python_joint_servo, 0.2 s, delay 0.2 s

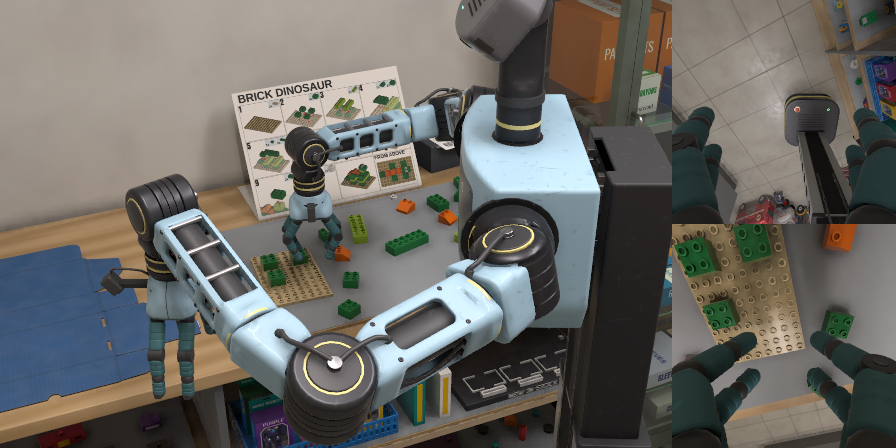R joints 11 69 -21 114 -113 91 21, 395 -362 103, 0 -1 -100, -99 -16 0, 44, tips 19 -30 131, 19 30 131, -19 29 131, -19 -30 131. L joints 78 47 -60 97 -96 112 -42, 489 228 297, 0 0 -100, 0 -100 0, 112, tips 19 66 131, 19 -66 131, -19 -66 131, -19 66 131. Torso joints 807. Base. Camera 184 1136 1012, 9 -87 -49, -100 -9 -4
right.servo_j([0.190, 1.203, -0.367, 1.996, -1.979, 1.585, 0.369])
right.gripper.move(0.044)
right.move_thumb(0.019, -0.030, 0.131)
right.move_index(0.019, 0.030, 0.131)
right.move_middle(-0.019, 0.029, 0.131)
right.move_ring(-0.019, -0.030, 0.131)
left.servo_j([1.365, 0.815, -1.046, 1.700, -1.669, 1.957, -0.741])
left.gripper.move(0.112)
left.move_thumb(0.019, 0.066, 0.131)
left.move_index(0.019, -0.066, 0.131)
left.move_middle(-0.019, -0.066, 0.131)
left.move_ring(-0.019, 0.066, 0.131)
torso.move(0.807)
base.move(0.000, 0.000, 0.000)

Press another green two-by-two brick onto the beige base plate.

right.servo_j([-0.248, 1.503, -0.248, 2.151, -1.913, 1.199, 0.668])
right.move_thumb(0.019, -0.031, 0.131)
right.move_middle(-0.019, 0.030, 0.131)
left.servo_j([1.366, 0.811, -1.049, 1.695, -1.673, 1.956, -0.744])
